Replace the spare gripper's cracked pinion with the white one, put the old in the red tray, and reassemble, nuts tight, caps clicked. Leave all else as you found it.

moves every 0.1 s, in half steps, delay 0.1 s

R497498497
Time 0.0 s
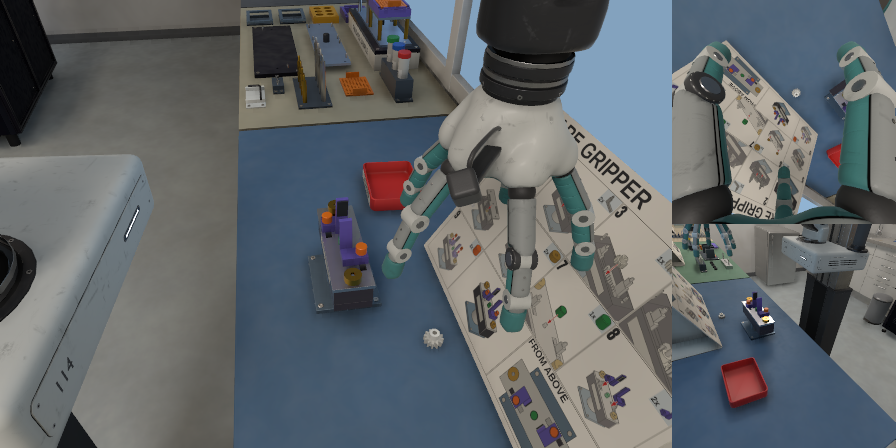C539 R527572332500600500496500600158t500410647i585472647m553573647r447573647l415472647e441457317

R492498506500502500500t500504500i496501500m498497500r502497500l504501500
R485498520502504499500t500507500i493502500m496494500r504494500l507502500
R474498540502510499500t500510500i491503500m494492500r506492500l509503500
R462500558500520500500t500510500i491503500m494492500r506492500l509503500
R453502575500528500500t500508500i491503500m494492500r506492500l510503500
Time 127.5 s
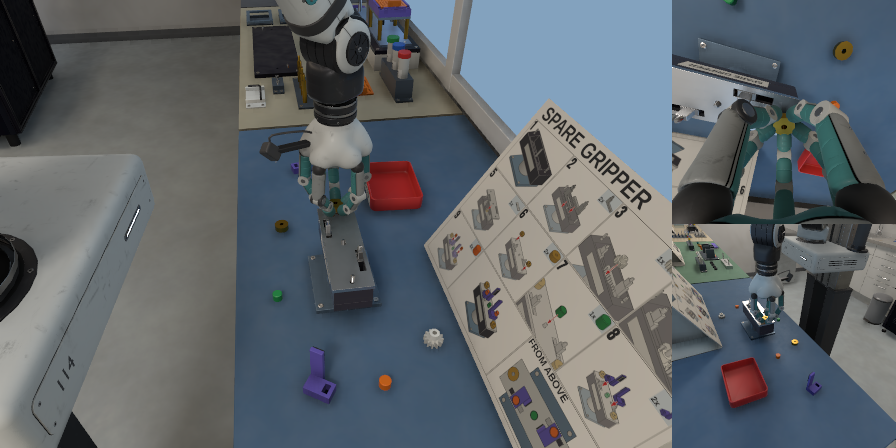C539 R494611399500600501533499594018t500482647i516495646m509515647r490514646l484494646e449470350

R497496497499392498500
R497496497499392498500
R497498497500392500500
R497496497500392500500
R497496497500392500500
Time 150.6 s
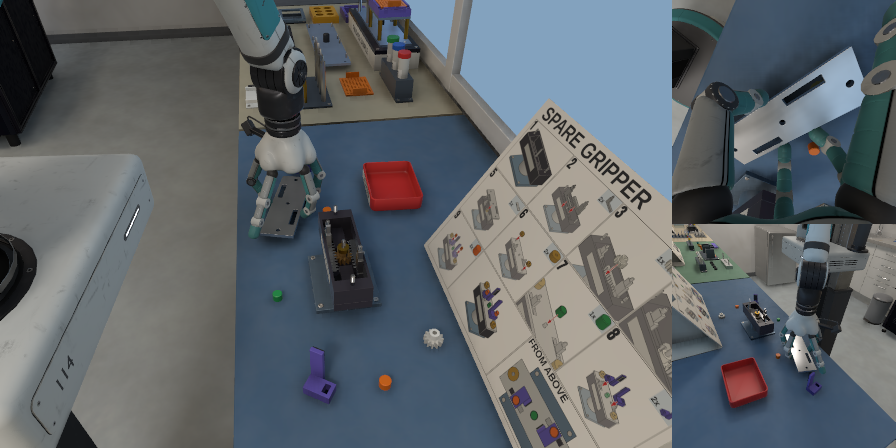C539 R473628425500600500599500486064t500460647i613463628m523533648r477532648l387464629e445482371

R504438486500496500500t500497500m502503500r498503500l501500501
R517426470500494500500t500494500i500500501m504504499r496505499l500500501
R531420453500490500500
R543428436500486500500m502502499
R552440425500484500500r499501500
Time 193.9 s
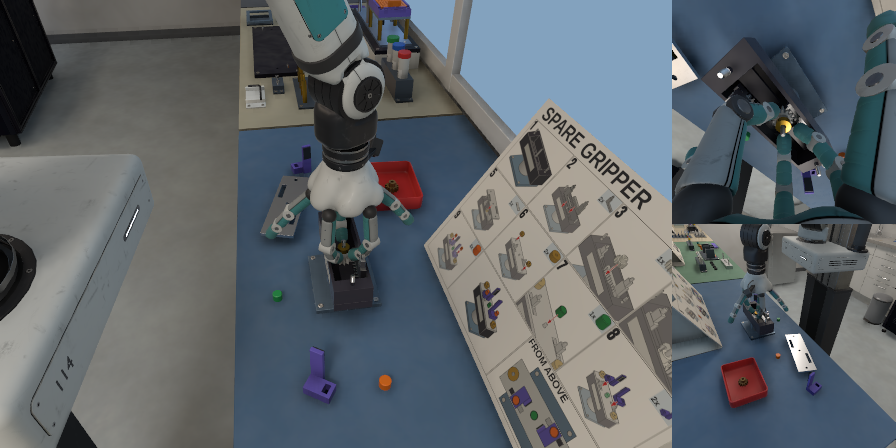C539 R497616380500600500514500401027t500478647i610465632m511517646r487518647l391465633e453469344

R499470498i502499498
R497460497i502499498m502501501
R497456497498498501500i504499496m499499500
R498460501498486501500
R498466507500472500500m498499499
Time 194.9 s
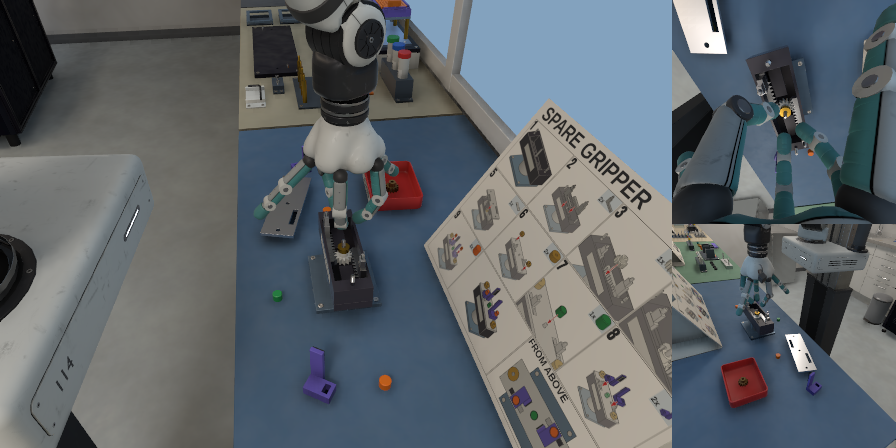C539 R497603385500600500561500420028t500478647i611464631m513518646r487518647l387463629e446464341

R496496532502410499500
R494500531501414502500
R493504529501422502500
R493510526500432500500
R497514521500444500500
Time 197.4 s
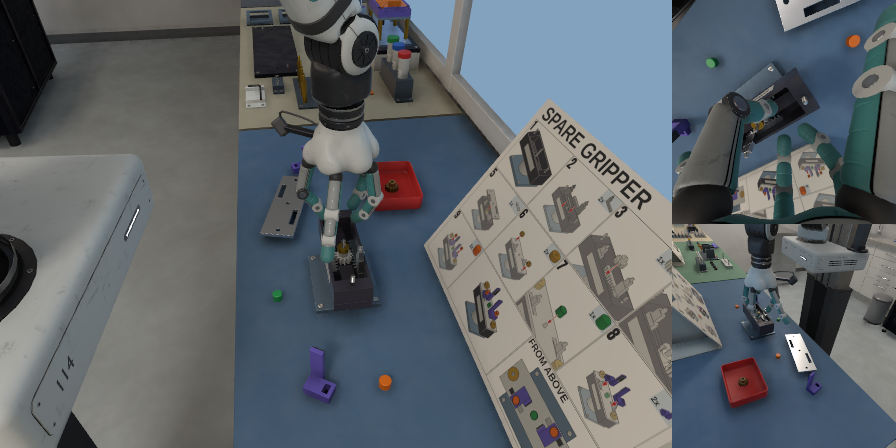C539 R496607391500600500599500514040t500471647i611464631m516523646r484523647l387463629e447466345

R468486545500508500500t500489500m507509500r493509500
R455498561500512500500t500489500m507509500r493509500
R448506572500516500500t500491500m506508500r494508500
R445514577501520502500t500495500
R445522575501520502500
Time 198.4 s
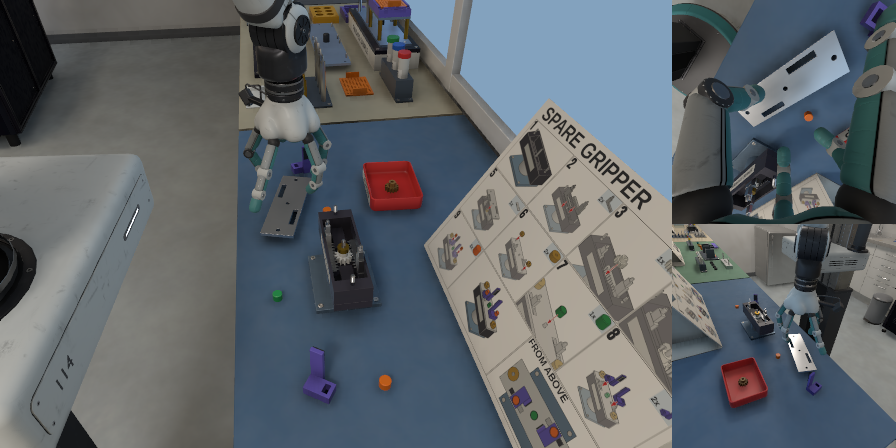C539 R474616423500600499599500487076t500454647i611464631m527537646r473537647l387463629e442477366

R495530504
R499514498
hold
hold
hold
R500506497
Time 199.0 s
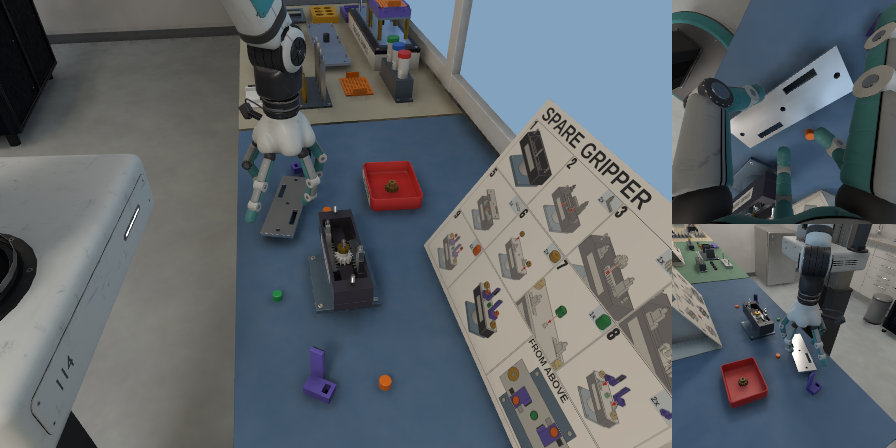C539 R473622425500600500599500486076t500454647i611464631m527537646r473537647l387463629e443479368

R499514498
R499516498
R499516498
R497520497
R497522497
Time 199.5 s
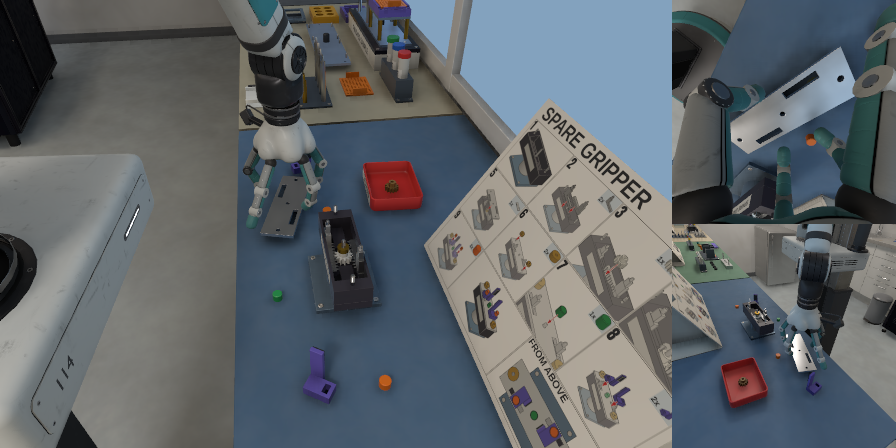C539 R473626425500600500599500486076t500454647i611464631m527537646r473537647l387463629e445482371

R499518498
R499512498
hold
hold
hold
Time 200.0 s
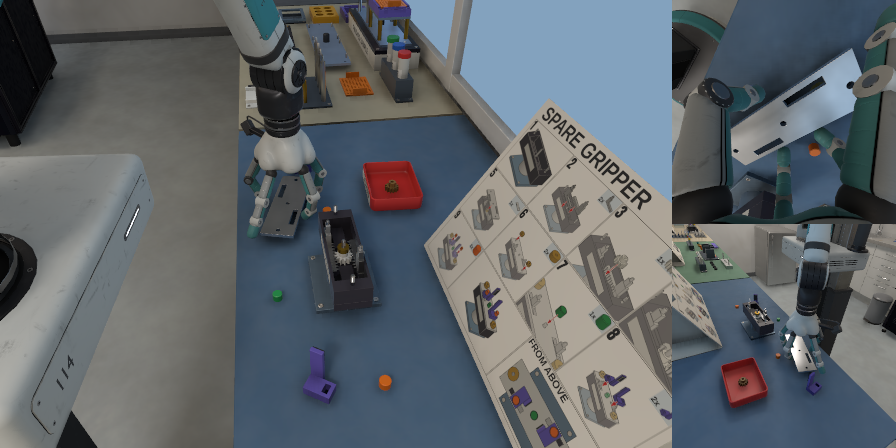C539 R473630425500600500599500486076t500454647i611464631m527537646r473537647l387463629e445484372

Rt500508500i503499498m498497501r503496501l498499497
hold
Rt500507500i502499498m497496501r503496500
Ri502499497m497496500r504495499l501501500
Rt500503499i502499497m496495499r504494498l502501501
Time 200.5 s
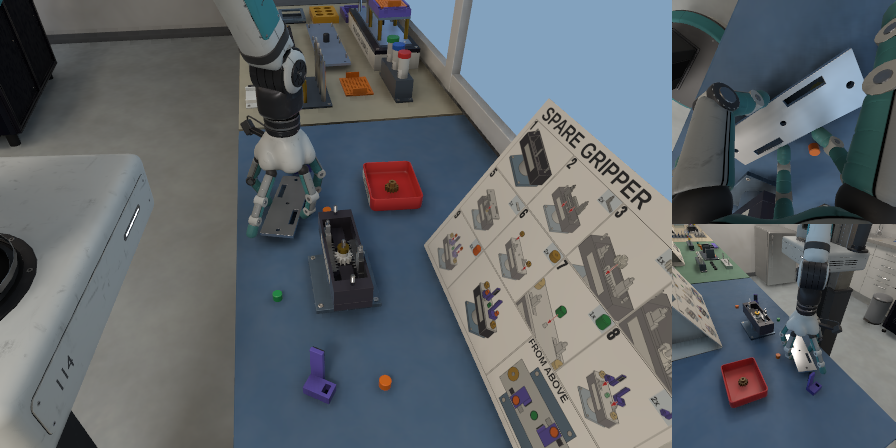C539 R473630425500600500599500486066t500461647i615463627m525534647r476534647l388463629e445484372

Rt500505499i502499497m496494499r504494498
Rt500507498i503499497m496494498r504494498
Rt500509498i503499497m496493498
Rt500511497r503494499l498499499
Rt500512496i502499497m497493498r502494499
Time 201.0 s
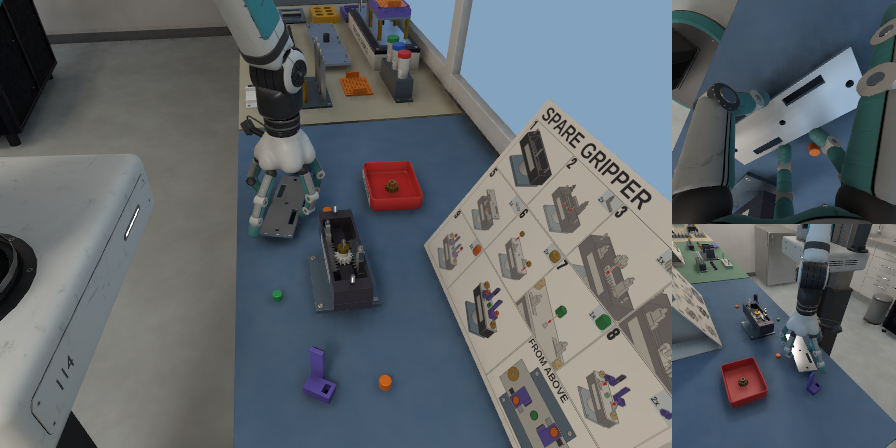C539 R473630425500600500599500486062t500462647i614463628m523532647r478532647l390464630e445484372

hold
hold
hold
hold
hold
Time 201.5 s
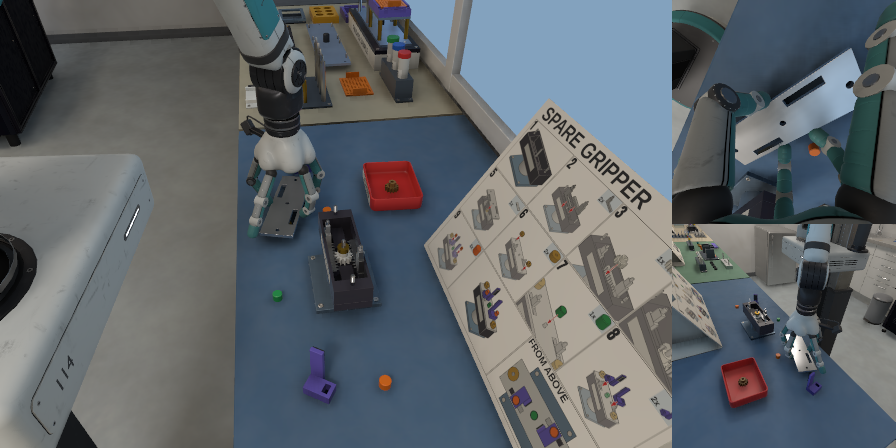C539 R473630425500600500599500486062t500463647i612463630m523533647r477533647l389464630e445484372

R500488497
R500478497
R504462492
R506448482500496500500
R517436465500492500500t500496501i503500497m500500501r501499500l500500499
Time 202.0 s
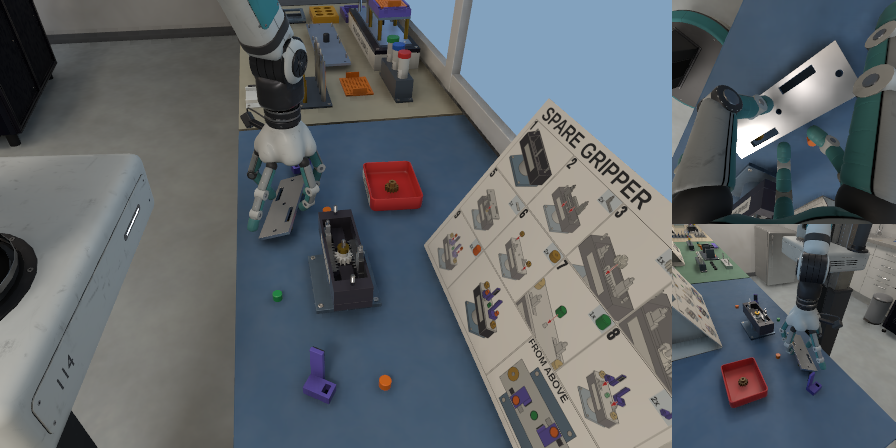C539 R474623423500600500599500487049t500472644i612463630m521527645r479528646l389464630e444479368

R526428447500490500500m501503501
R534426432500488500500r499502501l499500499
R539428425500486500500t500497501i503499498
R541434421500484500500
R543440417499484498500
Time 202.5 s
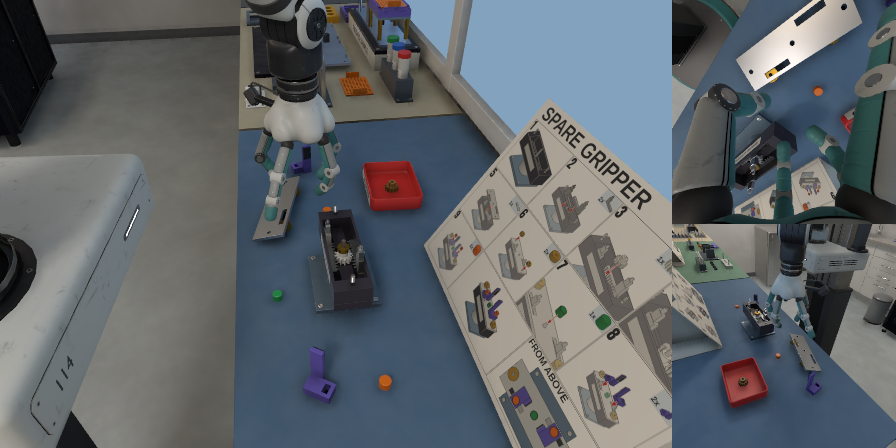C539 R483604406500600501600500499057t500464646i613464629m521530646r478529647l389464629e442466350

R545448413497484500500i502499497
R546456412497484500500i501499499
R544474416500488500500i499500500
R541496424500490500500
R529522444499492498500
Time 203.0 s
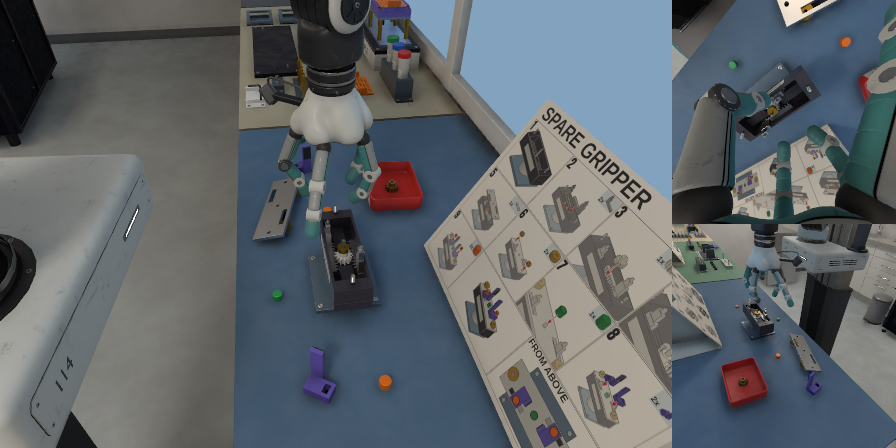C539 R495596384500600501599500512057t500463647i612463629m522530646r478529647l389464629e441461336

R517540465497494500500i499500500
R507542484
R502534493
R499518496i502500499
R497504497
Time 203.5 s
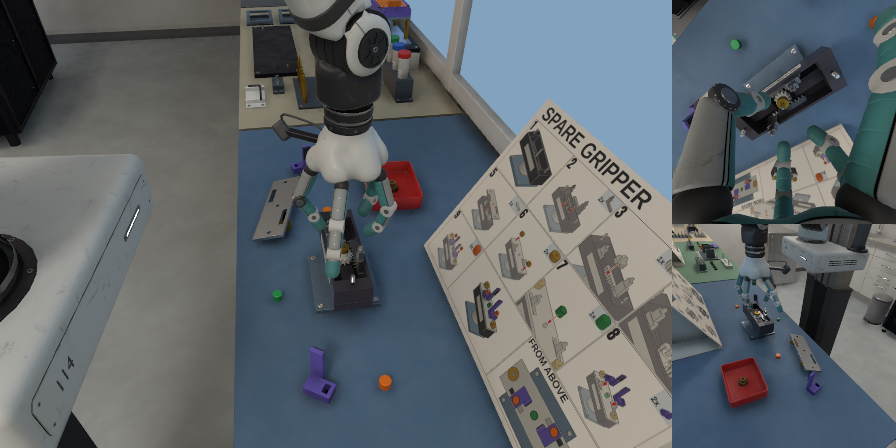C539 R498605379499600500599501515057t500463647i609464631m522530646r478529647l389464629e447464339

Ri502500499
hold
Rr500501500
Rt500492502m505506502r496507502
R499498498t500475505i501499500m515520505r485520505
Rt500462503m524534502r477532502l499500500
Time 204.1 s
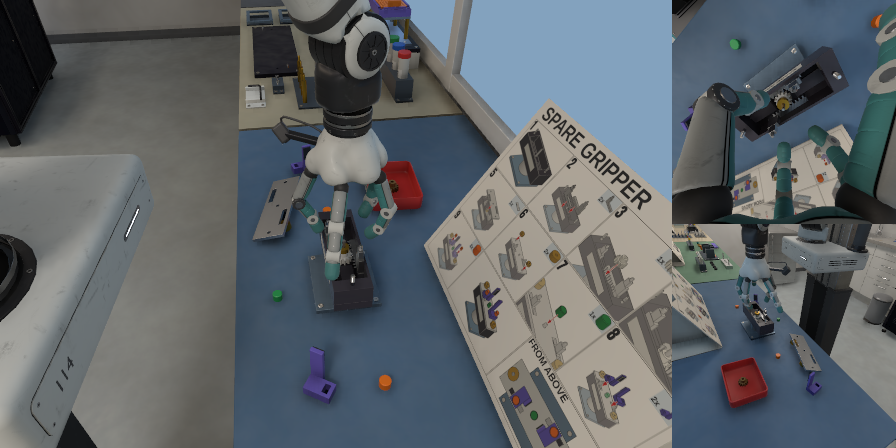C539 R498605379500600500599500514077t500453650i612464629m527537649r473537650l389464629e447464339

Rt500459498m525535498r475534498
Rm518524495r482525495l499500500
Rt500485496m509512496
hold
hold
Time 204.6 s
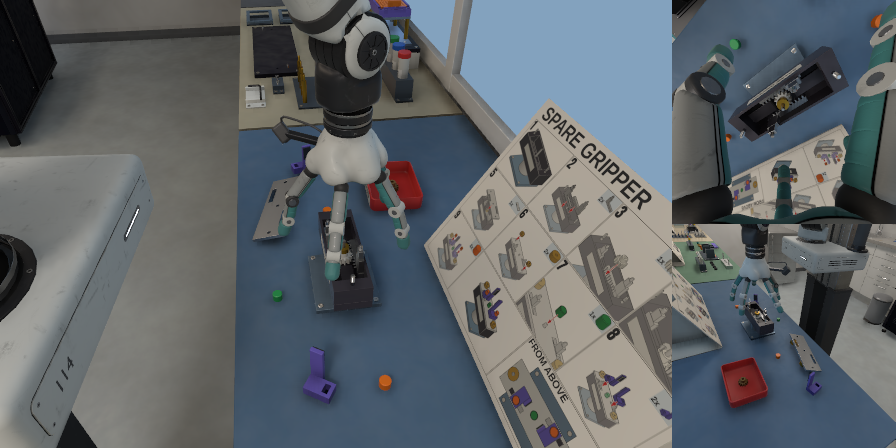C539 R498605379500600500599500514158t500411647i613463629m553572647r448572647l387463629e447464339

hold
R491496511502500499500t500505500m499499500r501499500
R481494527502502499500t500509500m497496500r503496500
R469494547502504499500t500511500m495493500r505493500
R460494565500508500500t500510500m494492500r506492500
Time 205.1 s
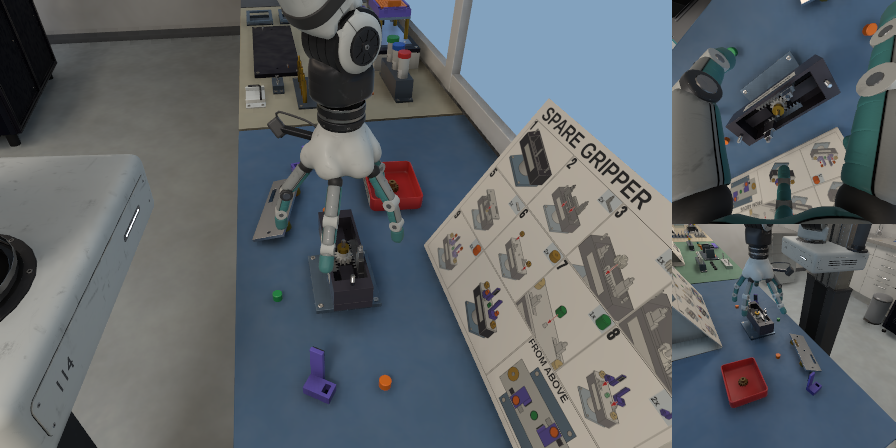C539 R494604385500600501599500513150t500419647i613463629m549568647r451568647l387464629e445464341

R452494579500510500500t500507500m494492500r506492500
R448496585500512500500t500506500m494492500r506492500
R447500586500514500500t500504500m494492500r506492500
R447504586502514499500t500505500m494491500r506491500
R447510586503514500500t500506500m494491500r506491500
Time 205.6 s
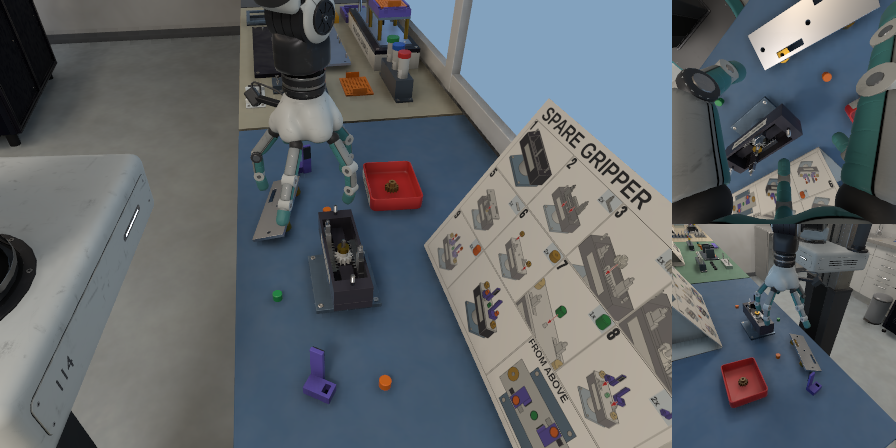C539 R481604408501600500600499501122t500429647i613463629m540555647r460555647l387464629e441467351

R448518585501514502500t500507500m494491500r506491500
R452530579501512502500t500507500m493491500r506491500
R457542573503510500500t500507500m493491500r507491500
R467550554503508500500t500508500m493491500r507491500
R479554531501506502500t500508500m493491499r507491499
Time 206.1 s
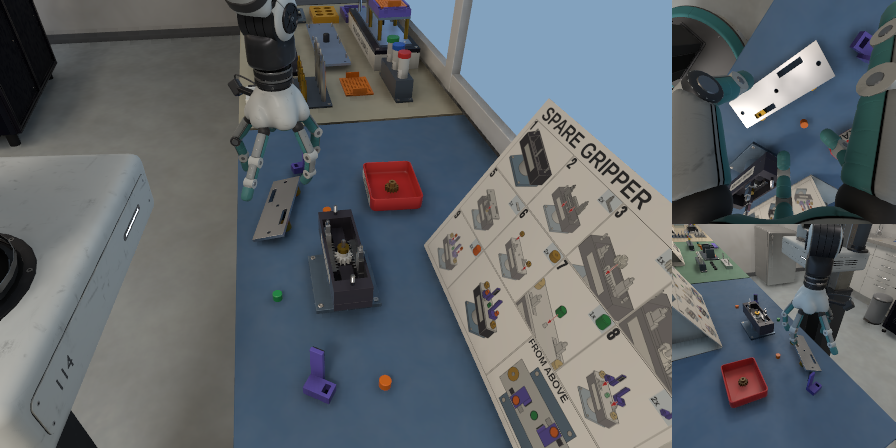C539 R469614429501600500600499490092t500441647i613463629m530542647r470542647l387464629e439476366

R490546513500504500500t500508500m493491495r507491495
R497534503502502499500t500509500m493491491r507491491
R499516498t500510500m496495494r504495494
Rt500511496m497496494r503496494
Rt500511492
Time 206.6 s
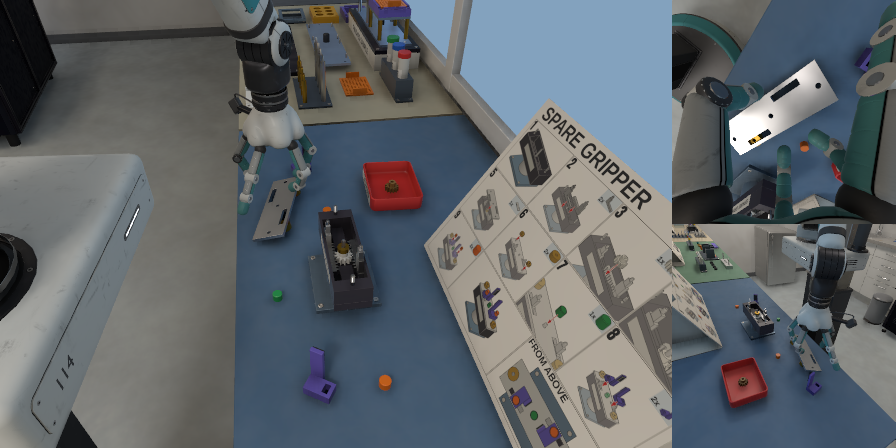C539 R468622431501600500599499489063t500456646i613463629m521530638r479530639l387464629e441480371

Rt500509492m500499499r500499499
Rt500508499i499501501m496494496r504494496l503500502
R500502497500500497500t500501498i500500499m499499498r501499498l501500500
R500508497498500491500t500502495i501500499l499500499
R500514497497500487500t500500498i501500500m500501500r500501500l499500500
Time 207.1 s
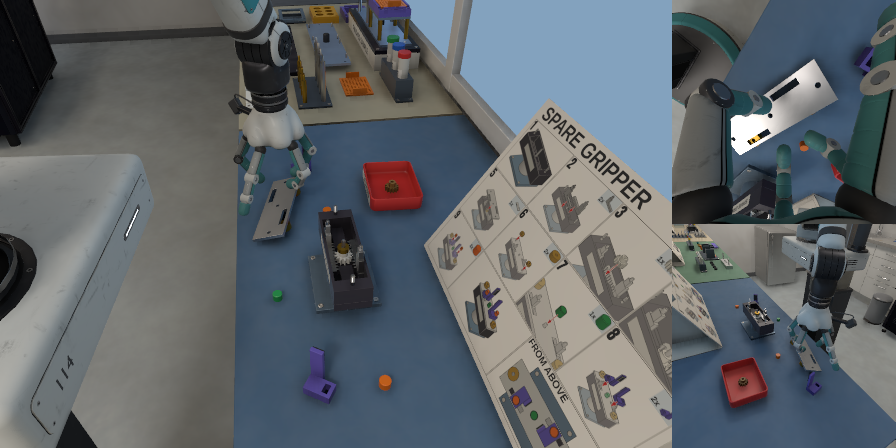C539 R468622431504600500599496489050t500466638i612464630m519526635r481526635l388464630e440481371

R502516499498500486500t500499499i501500499m501501500r499501500l499500499
R503518497500500484500t500500499
R503516497499500483500t500501497
R503516497497500484500i504499496
R502516499498500486500i504499496
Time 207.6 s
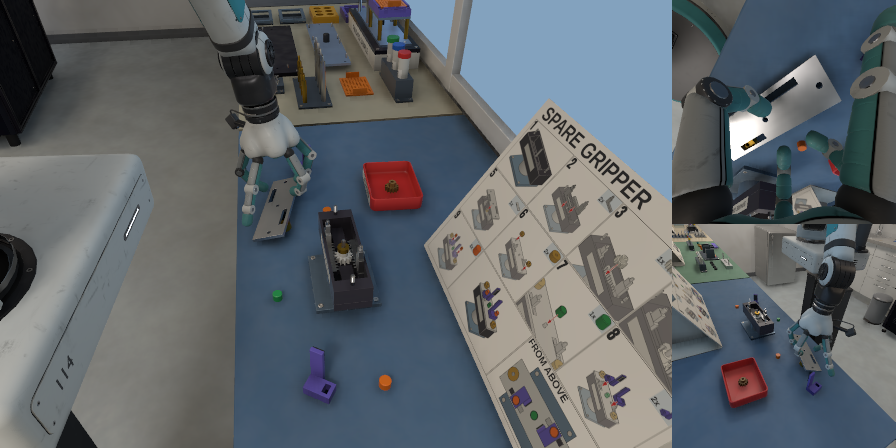C539 R470627430518598498598482489051t500466635i610465632m520527635r480527635l387464629e438483375

R502512499500500487500
Ri504498496
R499498498
R499498498
Ri501500499
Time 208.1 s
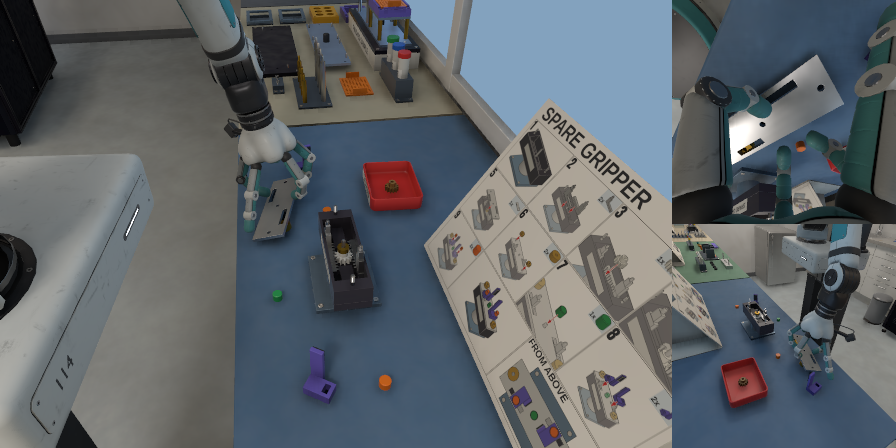C539 R470629430523597497597477489052t500466634i613463629m520527635r480527635l387464629e436484376

R502502499
R503510497
R503516497
R503514497i502499498
R503508497
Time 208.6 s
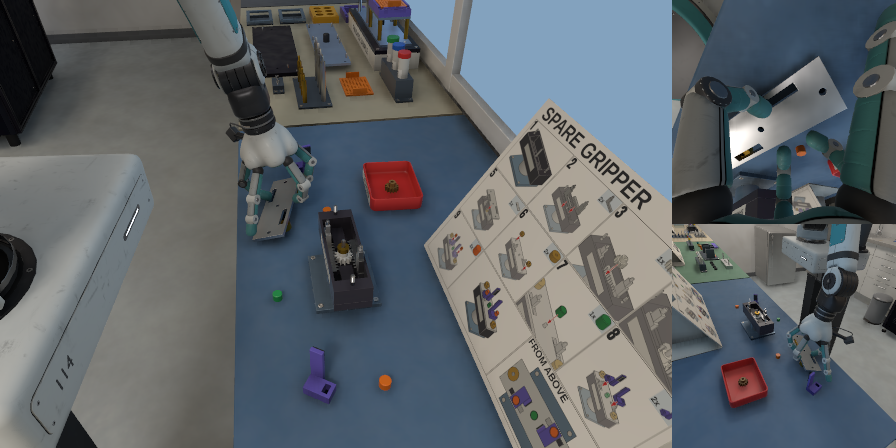C539 R471632431523597497597477489052t500466634i611464631m520527635r480527635l387464629e437486378

hold
hold
Rt500501499m499499498r501499498
Rt500504499m497496498r503496498
Rt500504499
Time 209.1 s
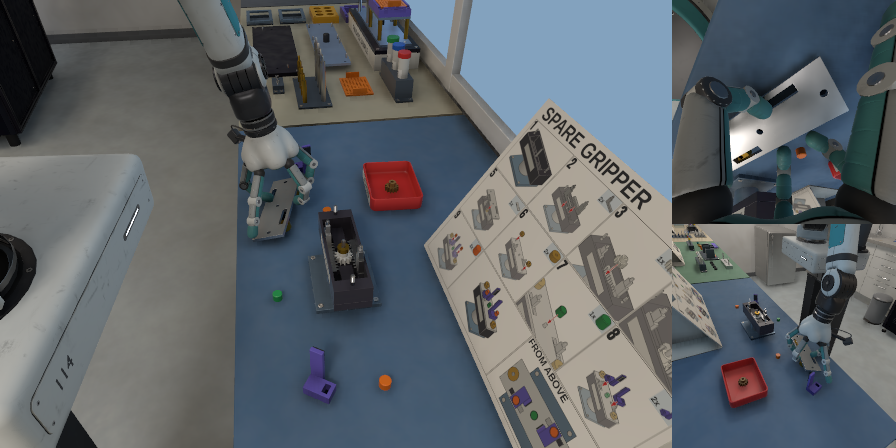C539 R471633430523597497597477489048t500468633i613463629m519526633r481526633l387464629e438487378

Rt500499500m497496499r503496499
Rt500498501m500499500r501498500
Rt500501500i499500501m499498499r501498499l500500501
Rt500503499i496501503m499498498r501498498l502500502
Ri494502505l506502505
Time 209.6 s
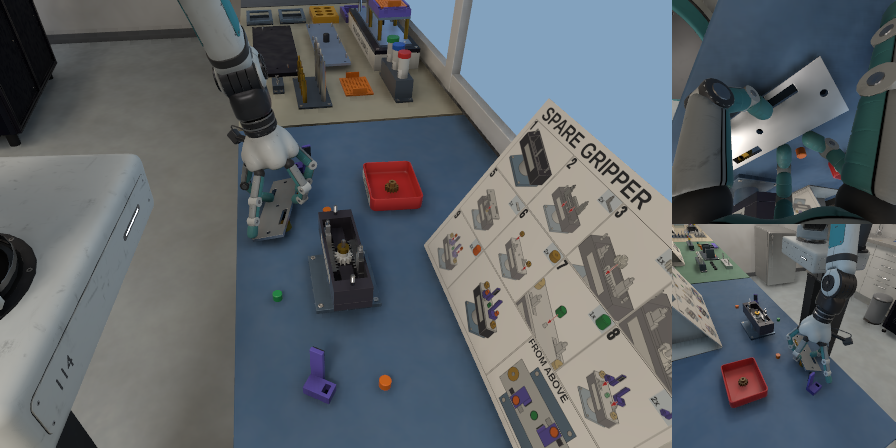C539 R471632430523597497597477489044t500468634i612463630m517523633r483523633l387464629e438487378

Rt500504497i494502505m498497498r502497498l506502505
Ri494502505l506502505
Ri494502505l506502505
Ri494502505l506502505
Ri494502504l506502505
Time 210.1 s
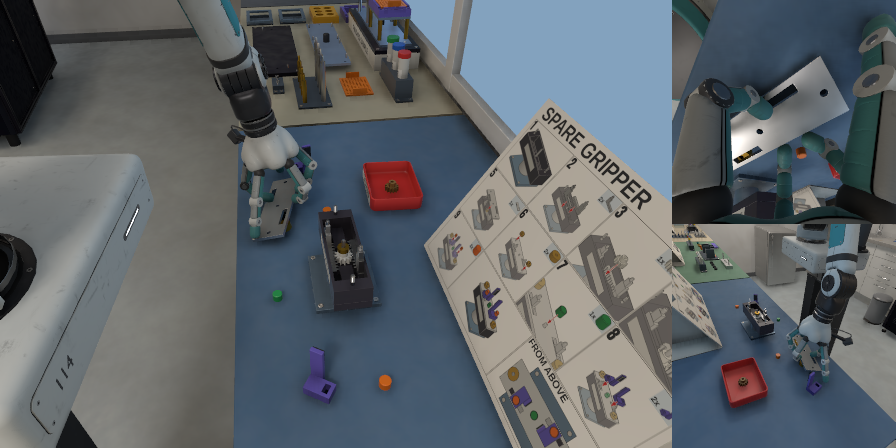C539 R471632430523597497597477489043t500468633i603466638m516523632r484523632l393465634e438487378

Ri494502504l506502505
hold
Rt500505497i496502502r500496499l506502505
hold
Ri496501502m500496499
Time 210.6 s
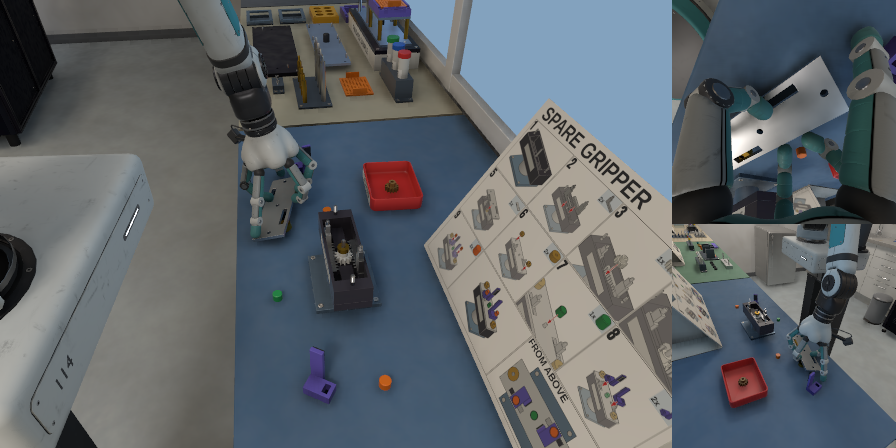C539 R471632430523597497597477489043t500468633i596469642m516523632r484523632l394466636e438487378

Ri495501502l506502505
hold
Ri501500499l501500501
Ri504499497l496499497
hold
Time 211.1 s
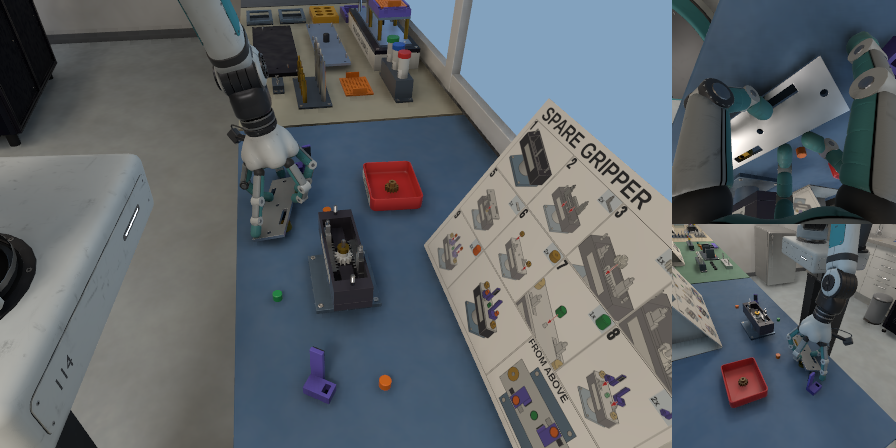C539 R471632431523597497597477489043t500468633i594470642m516523632r484523633l394466635e438487378

Ri504498497l497499497
Ri504498497
Ri504499497
Ri504499497l499499499
Ri504499497
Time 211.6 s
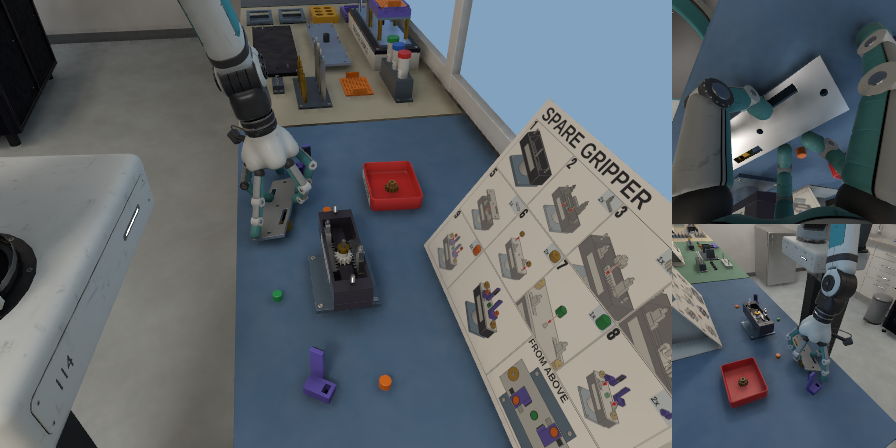C539 R471632430523597497597477489043t500468633i600467638m516523632r484523632l393466634e438487378

hold
hold
hold
hold
R500498497501500504500
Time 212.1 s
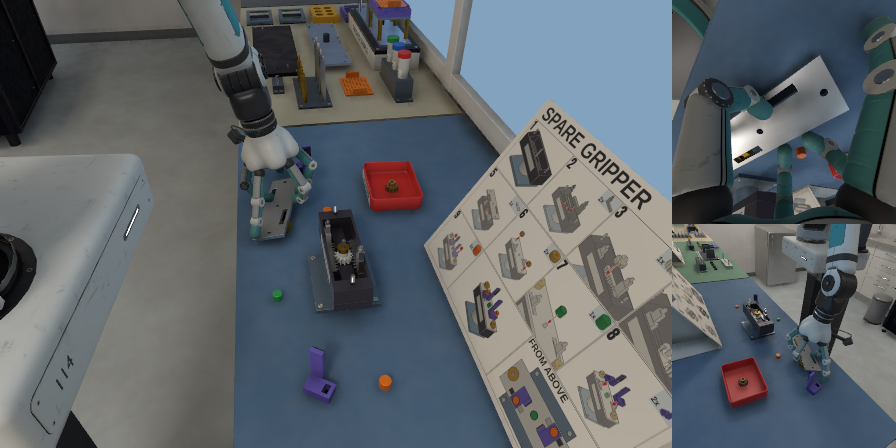C539 R471632430523597497597477489043t500468633i603467636m516523632r484523632l392465634e438487378

R502498499502500509500
R503498497502500512500i503499498l498500499
R503498497503500513500
R503498497503500516500
R503498497503500516500i502499499l497499498
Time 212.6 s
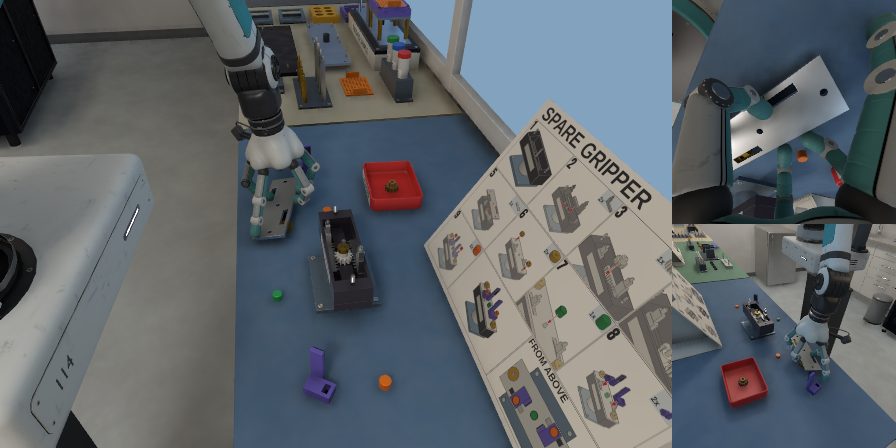C539 R472632430512599498599488489043t500468633i605466634m516523632r484523632l391465633e441487377

R504498499503500519500r500497499l499500500
R504498499504500520500i502499499
R503498497503500519500
R503498497501500517500
hold
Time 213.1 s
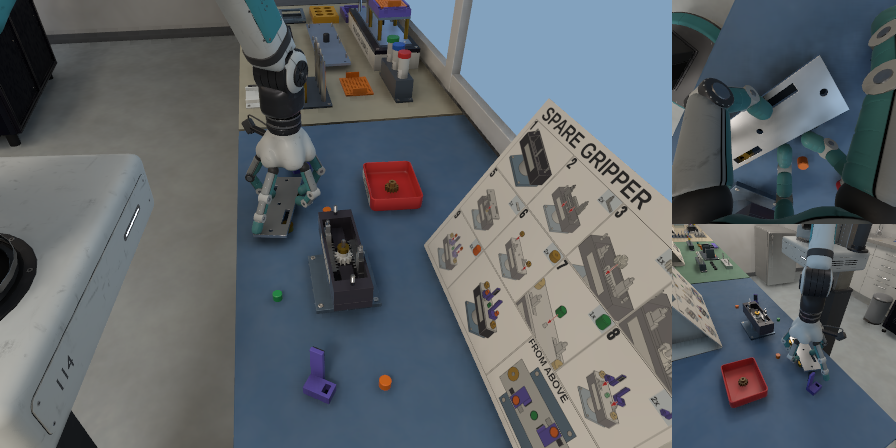C539 R472632430495600500599504489043t500468633i608465633m516523632r484523632l391465632e447488375

R500494497
R499492498
R499492498
R499494498
hold
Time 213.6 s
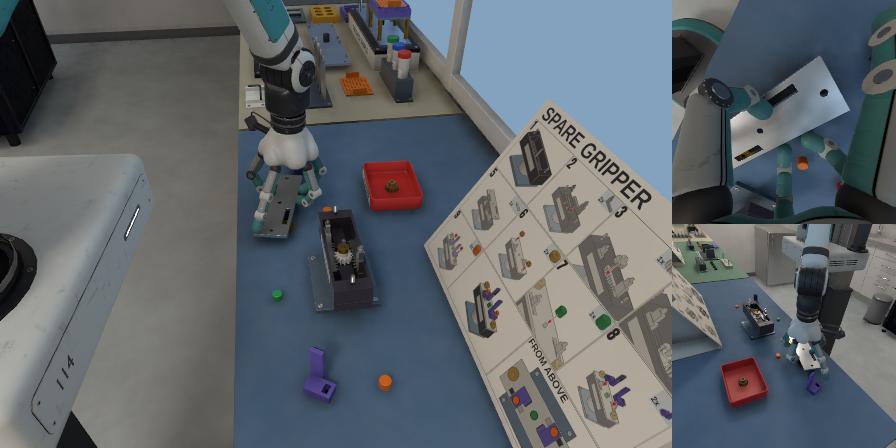C539 R472631430494600500599506489043t500468633i608465633m516523632r484523633l391465632e447488375

hold
hold
hold
hold
hold
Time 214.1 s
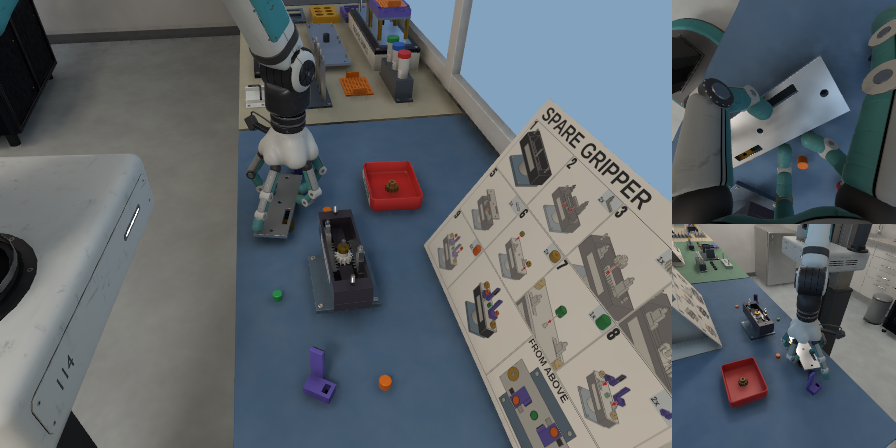C539 R472631430494600500599506489043t500468633i608465633m516523632r484523633l391465632e447488375

hold
hold
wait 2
R499494498
R499490498
R497490497
